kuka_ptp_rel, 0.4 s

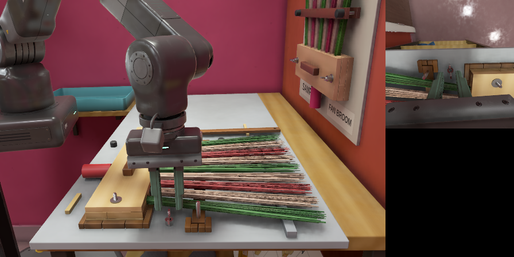R joints 48 63 63 0 55 49, 426 -512 59, 0 0 -100, -99 13 0, 23. Torso joints 508. Base. Camera 406 -969 349, 13 93 -34, 99 -15 -4

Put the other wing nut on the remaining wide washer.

PTP_REL {A1 -0.01, A2 0.97, A3 0.22, A4 -0.18, A5 -1.35, A6 -0.14}
